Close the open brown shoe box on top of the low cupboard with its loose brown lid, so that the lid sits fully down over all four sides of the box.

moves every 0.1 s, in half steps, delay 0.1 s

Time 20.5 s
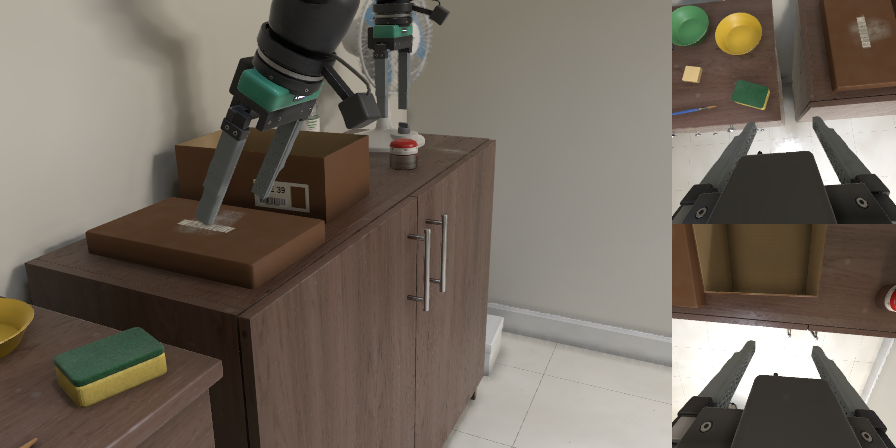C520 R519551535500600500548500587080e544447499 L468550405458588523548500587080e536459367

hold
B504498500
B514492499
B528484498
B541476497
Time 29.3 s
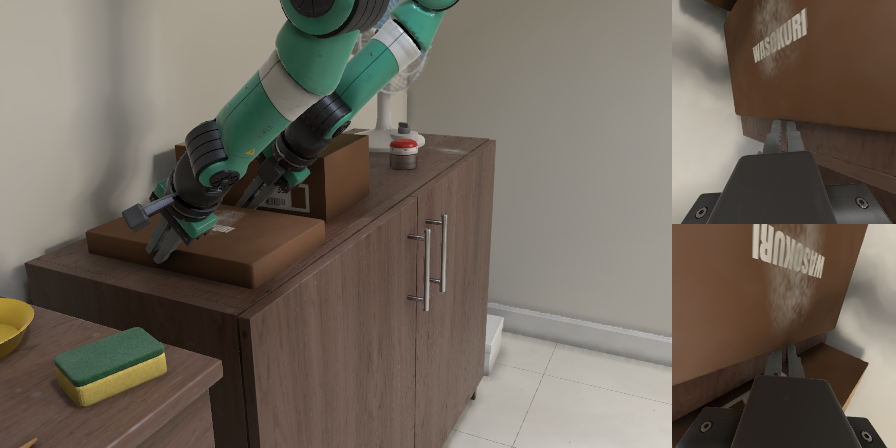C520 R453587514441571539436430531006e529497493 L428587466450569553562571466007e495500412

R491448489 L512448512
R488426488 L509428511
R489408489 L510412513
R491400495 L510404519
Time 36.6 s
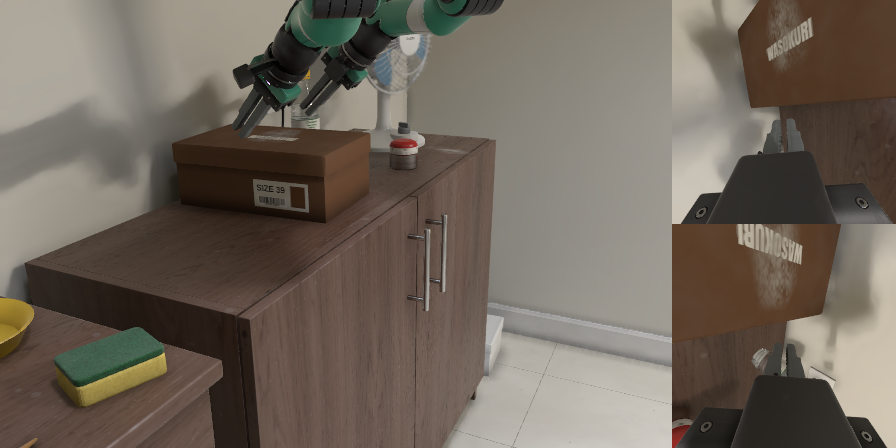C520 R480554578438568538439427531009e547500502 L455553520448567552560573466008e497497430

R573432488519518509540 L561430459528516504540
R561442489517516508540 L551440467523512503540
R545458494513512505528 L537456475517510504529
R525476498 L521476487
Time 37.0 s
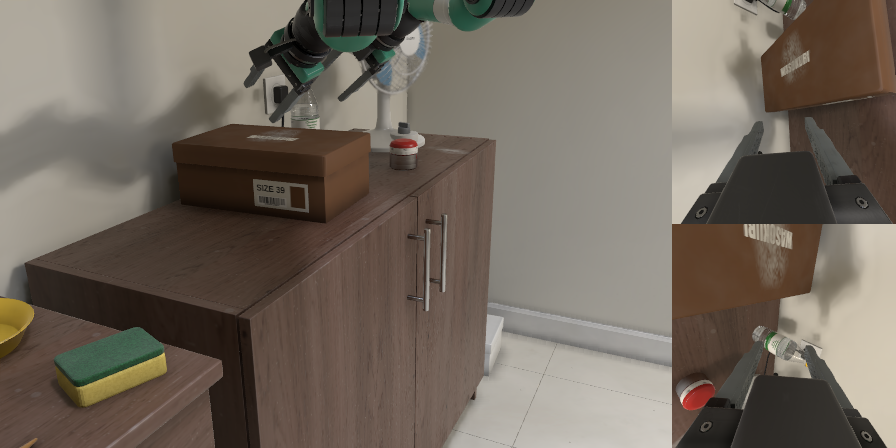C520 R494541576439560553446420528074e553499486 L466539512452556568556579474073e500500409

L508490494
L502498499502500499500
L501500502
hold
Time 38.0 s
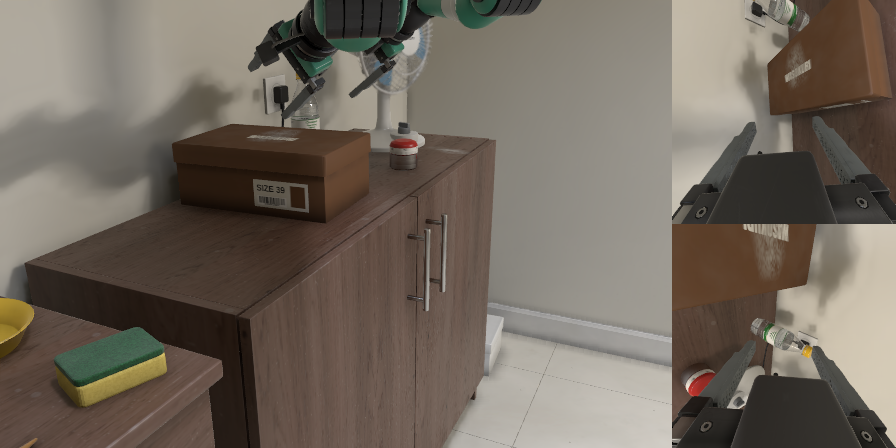C520 R497539576440558555447419527080e554499484 L468537511453554570555580475080e500500407

done
